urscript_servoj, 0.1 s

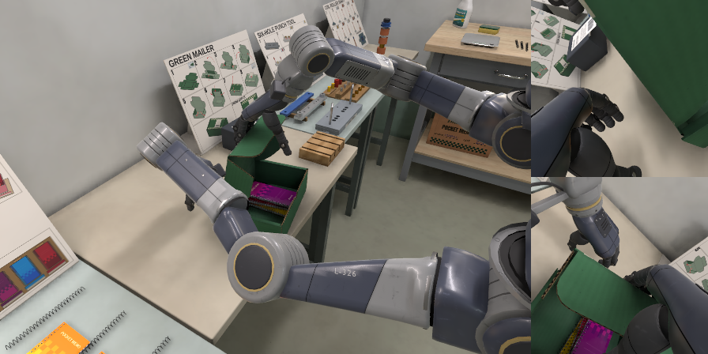R joints 22 94 -69 82 66 -91 48, 563 -58 997, -11 -2 -99, 99 13 -11, 96, tips 15 -12 123, 21 105 124, 4 106 125, -12 107 121, -28 104 103. L joints 2 78 -41 27 71 -75 -68, 689 32 867, 14 2 -99, -19 98 -1, 60, tips 15 -9 125, 21 -84 125, 4 -84 125, -13 -85 122, -27 -87 109. Torso joints 476. Base. Camera 211 515 1402, 42 -69 -59, -86 -52 0
servoj([0.3793, 1.6392, -1.2107, 1.4260, 1.1595, -1.5917, 0.8450]) # right
rq_move(0) # right
set_thumb([0.015, -0.012, 0.123]) # right
set_index([0.021, 0.105, 0.124]) # right
set_middle([0.004, 0.106, 0.125]) # right
set_ring([-0.012, 0.107, 0.121]) # right
set_little([-0.028, 0.104, 0.103]) # right
servoj([0.0390, 1.3532, -0.7177, 0.4774, 1.2440, -1.3138, -1.1915]) # left
rq_move(95) # left
set_thumb([0.015, -0.009, 0.125]) # left
set_index([0.021, -0.084, 0.125]) # left
set_middle([0.004, -0.084, 0.125]) # left
set_ring([-0.013, -0.085, 0.122]) # left
set_little([-0.027, -0.087, 0.109]) # left
set_torso([0.476])
set_base([0.000, 0.000, 0.0000])

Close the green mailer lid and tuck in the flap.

servoj([0.3679, 1.6467, -1.2031, 1.3861, 1.1860, -1.6038, 0.8015]) # right
set_thumb([0.015, -0.008, 0.124]) # right
set_index([0.021, 0.103, 0.125]) # right
set_middle([0.004, 0.101, 0.125]) # right
set_ring([-0.012, 0.102, 0.121]) # right
set_little([-0.028, 0.103, 0.103]) # right
servoj([0.0381, 1.3543, -0.7177, 0.4748, 1.2441, -1.3140, -1.1923]) # left
set_little([-0.027, -0.088, 0.109]) # left
set_base([0.000, 0.000, 0.0001])
